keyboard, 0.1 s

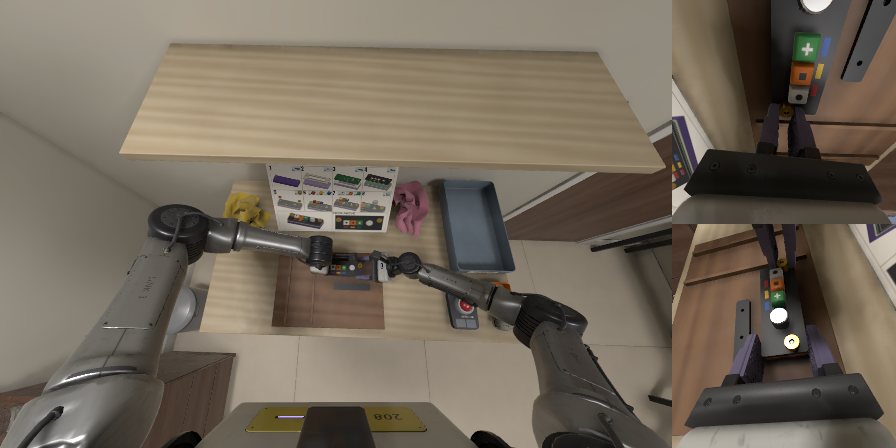R 89 799 140, -86 50 3, 4 0 100, 52. L -45 784 157, 0 100 0, -16 0 -99, 15. Base. Head 0 69. Camera 832, 0 93 36, 100 0 0

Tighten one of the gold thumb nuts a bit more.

R> x10 L> x15
